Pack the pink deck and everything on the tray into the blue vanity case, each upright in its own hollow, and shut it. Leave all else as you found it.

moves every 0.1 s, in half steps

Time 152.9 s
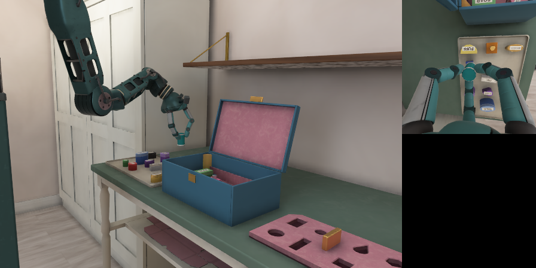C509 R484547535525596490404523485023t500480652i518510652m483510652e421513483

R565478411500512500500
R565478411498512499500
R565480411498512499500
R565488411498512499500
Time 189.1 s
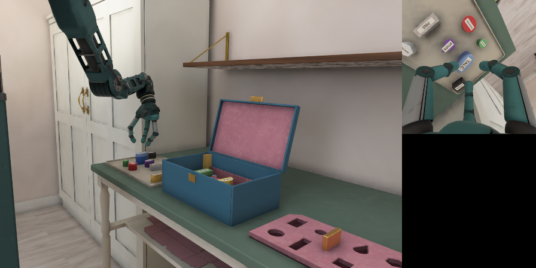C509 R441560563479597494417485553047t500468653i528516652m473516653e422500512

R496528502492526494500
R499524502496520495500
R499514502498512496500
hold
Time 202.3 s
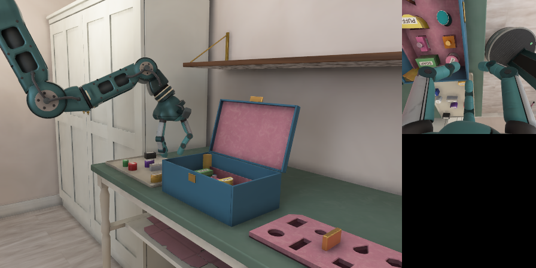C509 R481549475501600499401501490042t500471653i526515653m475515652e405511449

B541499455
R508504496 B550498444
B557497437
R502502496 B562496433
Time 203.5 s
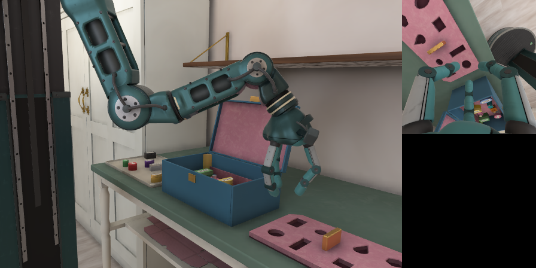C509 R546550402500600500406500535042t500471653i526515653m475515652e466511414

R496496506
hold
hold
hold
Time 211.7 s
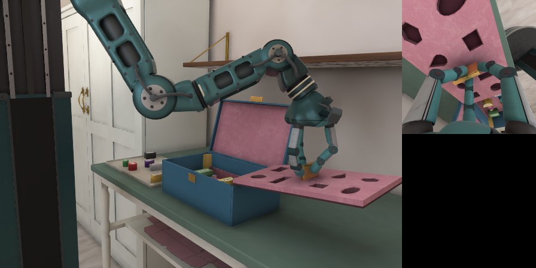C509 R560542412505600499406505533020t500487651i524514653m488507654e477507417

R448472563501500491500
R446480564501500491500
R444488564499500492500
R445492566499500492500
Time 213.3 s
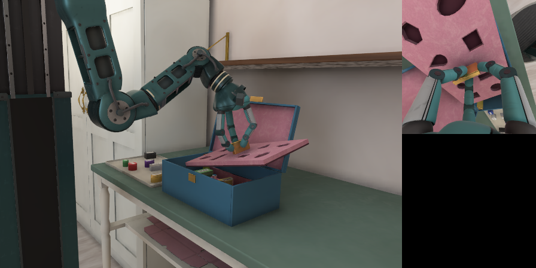C509 R527538454521598499408520533020t500487651i524514653m488507654e451515427

R495500504503500503500
R491502512507498508500
R486502515510498509500
R481500519510498509500
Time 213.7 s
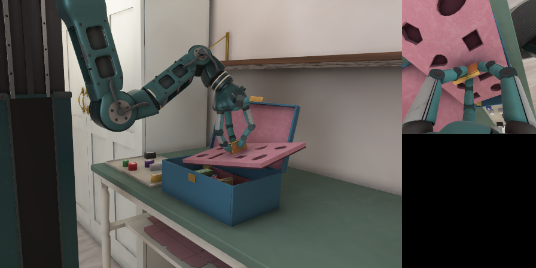C509 R525538457517599503407515533020t500487651i524514653m488507654e452515427

R470502534505500509500
R460504548
R458508549497500503500
R466510542496500506500
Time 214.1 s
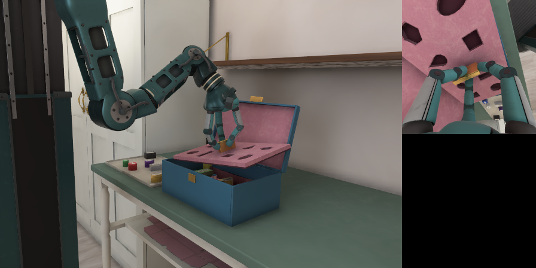C509 R517540465512599505406510533020t500487651i524514653m488507654e451515429

R478512529498500505500
R487514517498500505500
R492516507498500505500
R496516501497500503500
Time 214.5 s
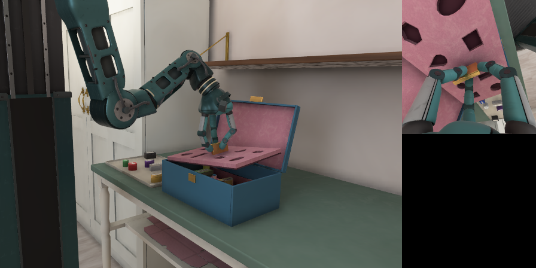C509 R514543470508600502406507533020t500487651i524514653m488507654e451514431

R498514501496500506500
R498512501494502506500
R499514504496502506500
R499516504496500506500
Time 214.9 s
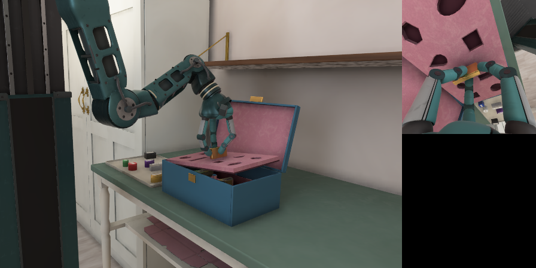C509 R513546470505600499406505534020t500487651i524514653m488507654e452514433

R499518504
R498520505498500501500
R497520503
R498518501
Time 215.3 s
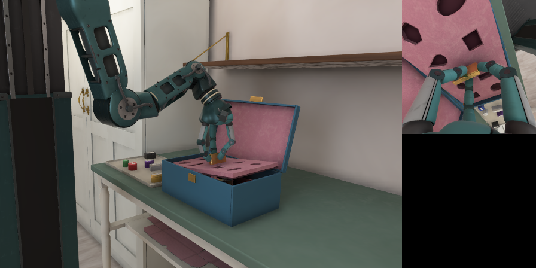C509 R513551471502600497406503534020t500487651i524514653m488507654e452514433

R500518500
R500516500
R501516497503500503500
R503516497508500506500
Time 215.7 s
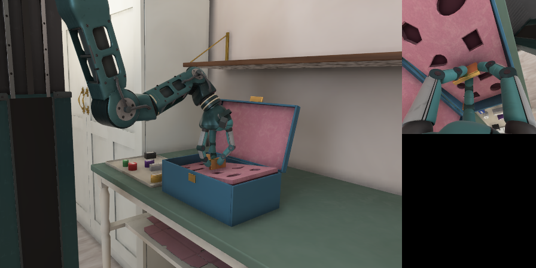C509 R513555471502600497406502534020t500487651i524514653m488507654e451514432

R502516495510500509500
R502516495510500509500
R503516497509500507500
R503514497508500506500
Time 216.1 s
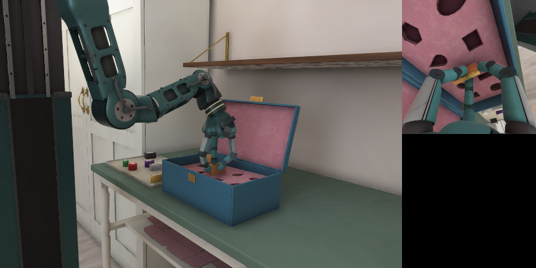C509 R514559471495600505406494534020t500487651i524514653m488507654e452514430

R501510497
R499506498503500501500
hold
hold
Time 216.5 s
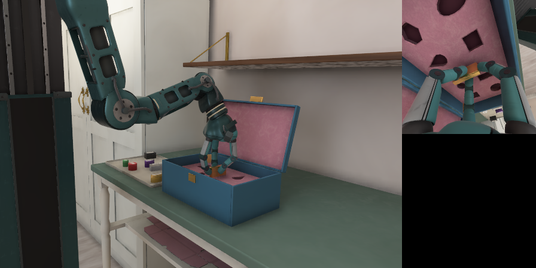C509 R514560470494600507406491533020t500487651i524514653m488507654e452514430

Rt500495500i506503500m494504500
Rt500492500i509505500
Rt500490499m494504499
Rt500493500m494504500
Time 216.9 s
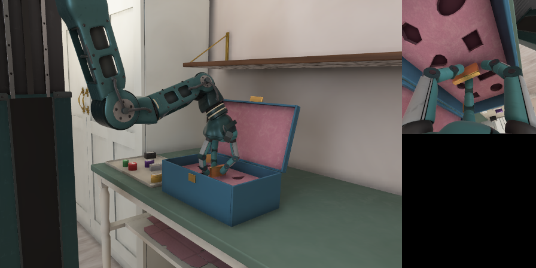C509 R514560470494600507406492533036t500479650i532518653m482510653e452514430

Rt500499501i501500500m498501500
Rt500503502i498499500
Rm501499500
hold
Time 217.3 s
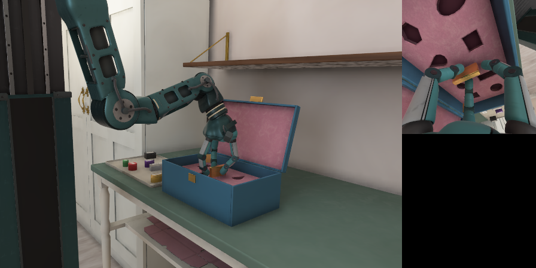C509 R514560470494600507406492533035t500480652i531518653m481511653e452514430

Rm501500499
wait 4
R500502500
hold
hold
hold
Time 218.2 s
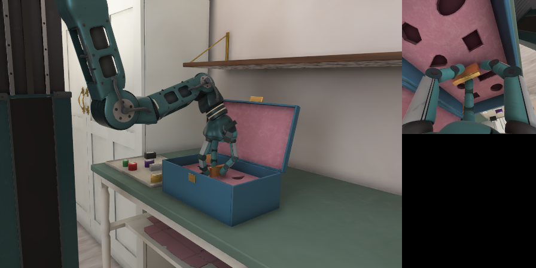C509 R514561470494600507406492533034t500481652i530518653m482511652e452514430

R499482498
R500464494500502500500
R500452477500510500500
R500452460497518499500
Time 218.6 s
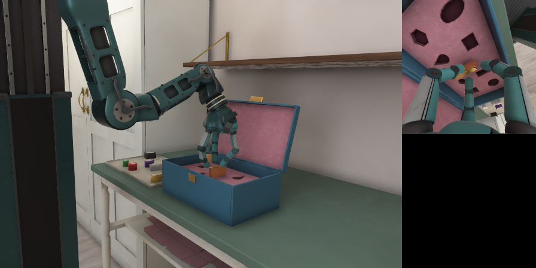C509 R514553467494600507408492538034t500481652i530518653m482511652e452514429

R501468449497528499500
R500484447497534497500
R501492449497536497500
R500494453497536497500
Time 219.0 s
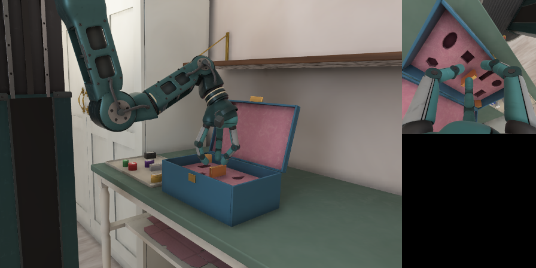C509 R514549456498600507420495560034t500481652i530518653m482511652e451515427

R502496457497536497500
R500498460497536497500
R500498458497536497500
R502500457499536496500
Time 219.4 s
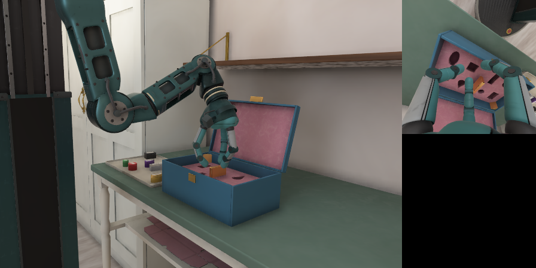C509 R514548447502600505439498579034t500481652i530518653m482511652e450515425

R502500457499536496500
R501500455499536496500
R500502451499534496500
R501502449499532496500
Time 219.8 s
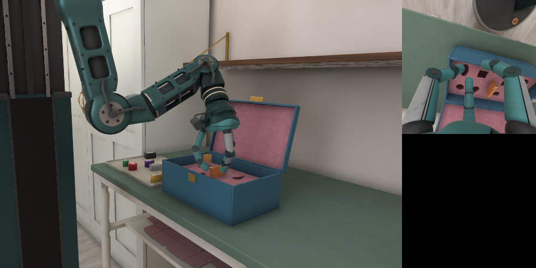C509 R515549438506600504459499591034t500481652i530518653m482511652e450516423

R502502451501528497500
R501502455501522497500
R499502473
hold
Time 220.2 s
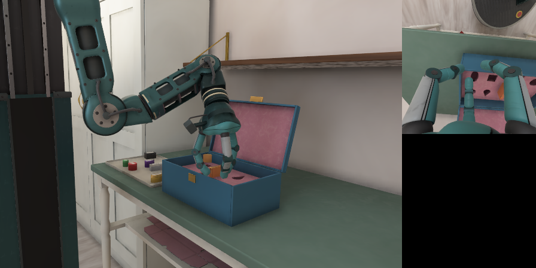C509 R515549429509600503474499597034t500481652i530518653m482511652e448516421

R500500500498500501500
hold
hold
B495500502
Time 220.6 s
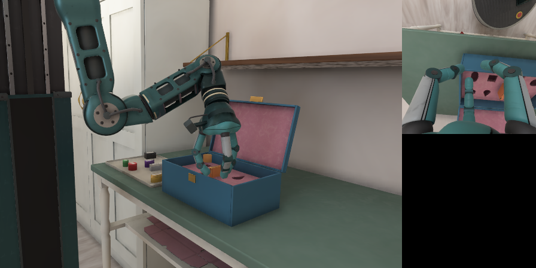C509 R515549429508600503474500597034t500481652i530518653m482511652e449516421

B486500505
B475500510
B465500514
B456499517
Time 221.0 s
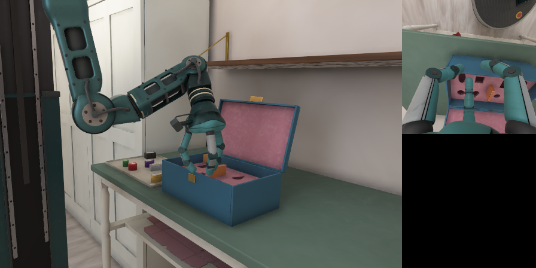C509 R504549436508600503471499596034t500481652i530518653m482511652e440516426

B448499520
B442499521
B437499523
B434498525
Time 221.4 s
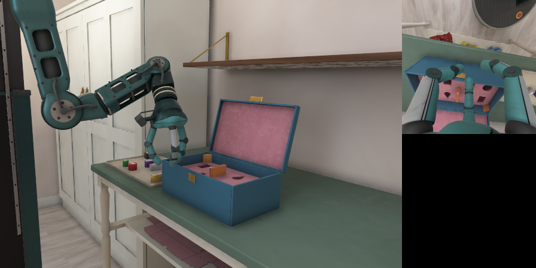C509 R483549450508600503465500594034t500481652i530518653m482511652e417516437

B432498526
B433498524
R500500500 B434499523
B437499523
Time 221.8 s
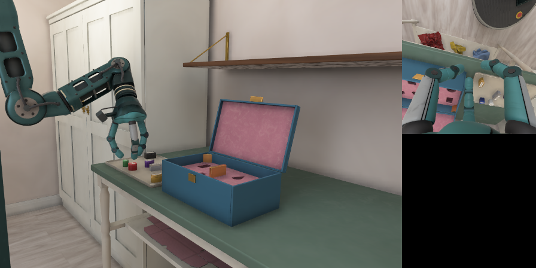C509 R450549468508600504458500591034t500481652i530518653m482511652e389516448

B441499523
B447499521
B455499517
B464499513
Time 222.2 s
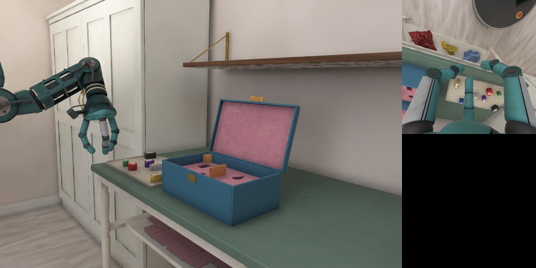C509 R427549480508600504452500588034t500481652i530518653m482511652e367516456

B473499509
B483500505
B494500502
B502500506
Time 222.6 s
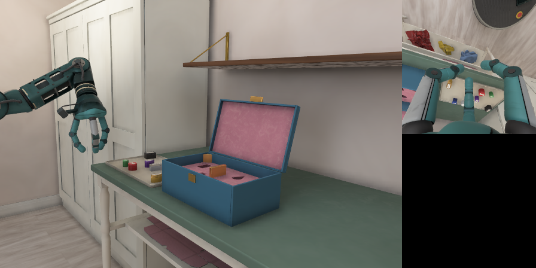C509 R421549482508600505451500587034t500481652i530518653m482511652e359516458

B508500516
B514500529
B519500540
B524501550
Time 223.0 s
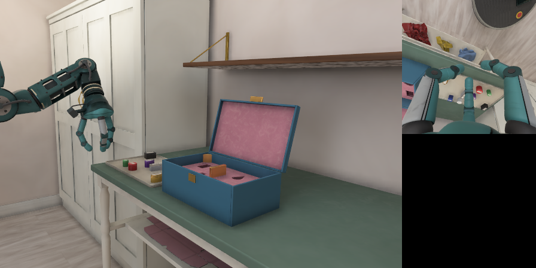C509 R424549489507600505443500582034t500481652i530518653m482511652e364516459

B528501559
R502500502 B531502566
B534502572
B537503576
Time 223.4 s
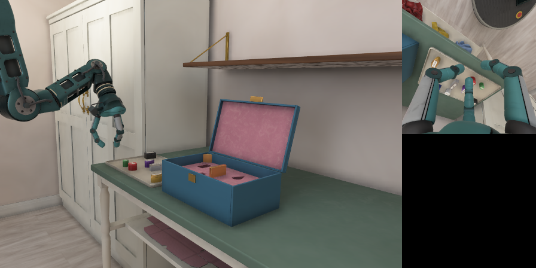C509 R429549506506600507428500569034t500481652i530518653m482511652e375516465

B538503578
B538503579
B538503578
B537503576
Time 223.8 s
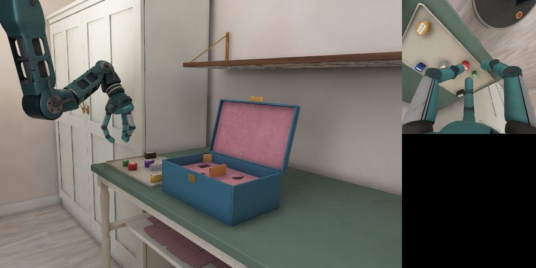C509 R431549528504600508414500550034t500481652i530518653m482511652e388516474

B535503571
B532502565
B529502557
R498500499 B525502549
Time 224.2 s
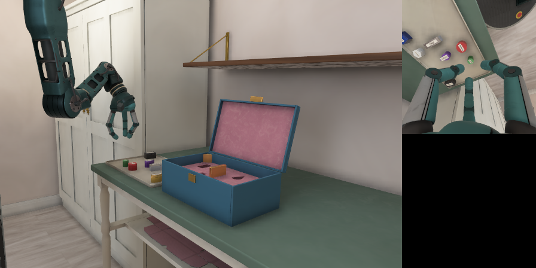C509 R428549545502600508406500533034t500481652i530518653m482511652e396516484

B520501540
B514501528
B509501518
R500498497
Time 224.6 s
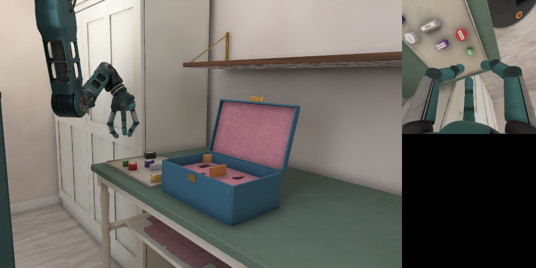C509 R426549551502600508403500526034t500481652i530518653m482511652e400516490

hold
hold
hold
hold
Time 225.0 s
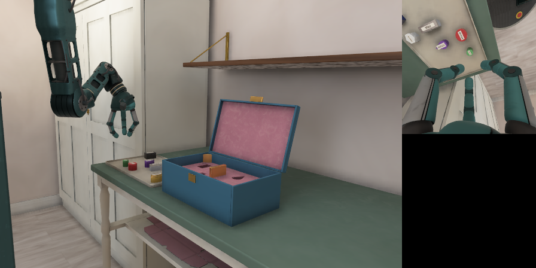C509 R426549551502600509403500526034t500481652i530518653m482511652e400516490

hold
R500516500t500495500i491495500m497501500 B500500500
R500534500
R500550500497500500500
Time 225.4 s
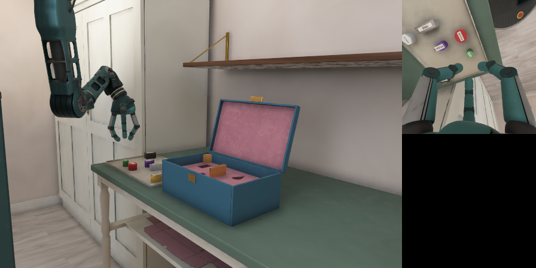C509 R426554551502600508403500526033t500476652i524514653m480512652e400516489

R502560501
R502570501
R503574500
R501566498500500500500
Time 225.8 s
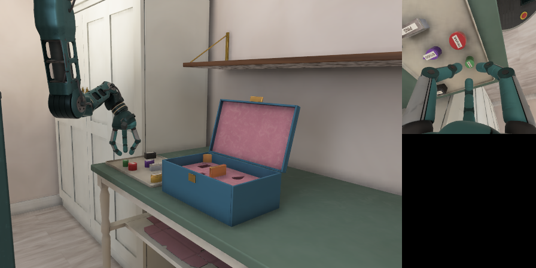C509 R427569551501600507403500526032t500476652i522512653m479512652e399516487

R498554499
R500540500
R500528500
R500514500
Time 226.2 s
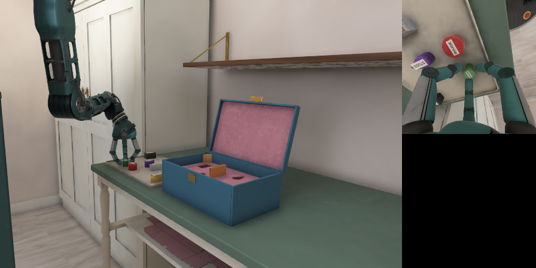C509 R427577551502600507403500526032t500476652i522512653m479512652e399516486

hold
hold
Rt500503500i497498500m502499500
Rt500505500i495497500m504498500
hold
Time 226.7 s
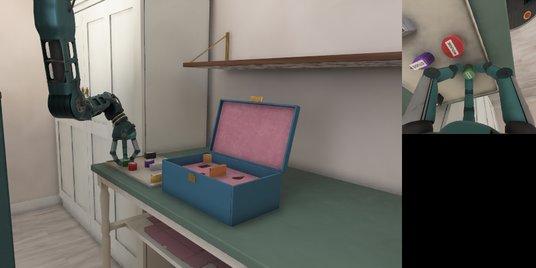C509 R427577551502600507403500526026t500479652i519511653m481511652e399516486

Rt500505500i495497500m504498500
Rt500505500i495497500m504498500
Rt500505500i495497500m504498500
Rt500501499i497499499m502499499
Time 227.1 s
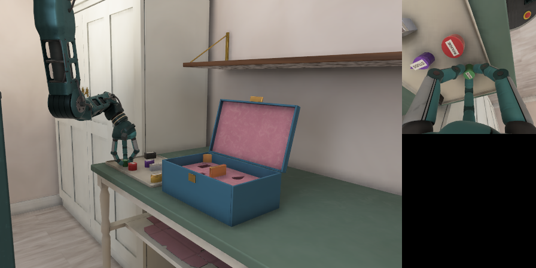C509 R427577551502600507403500526020t500482653i516509654m483510653e399516486

Rt500504497i493496496m506496496
Rt500508495i489494493m510494494
Rt500509496i488493493m511494494
R500496500
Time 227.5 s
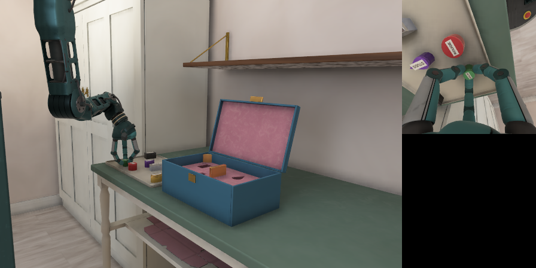C509 R427577551502600507403500526018t500483652i515509652m484509652e399516486

R503480500i489494494m510494495
R507462495
R524450481
R544446467
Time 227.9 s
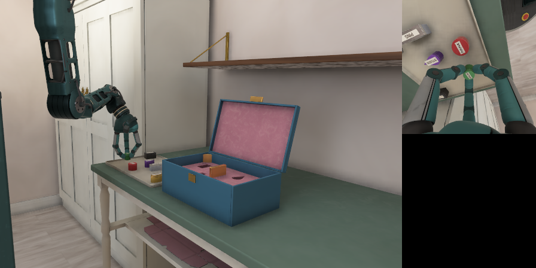C509 R430569549502600507403500526018t500483652i515509652m484509652e400517485

R564452452
R578462443
R583468439
R584470438
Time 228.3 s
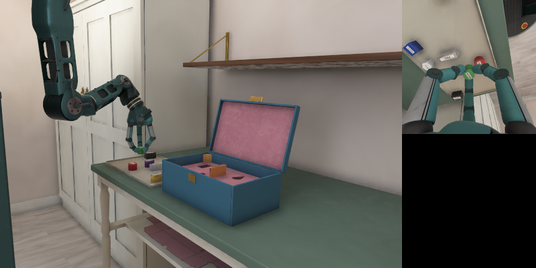C509 R445561538501600507403499526018t500483652i515509652m484509652e400517480

R586470439
R583472439
R583470439
R584470438
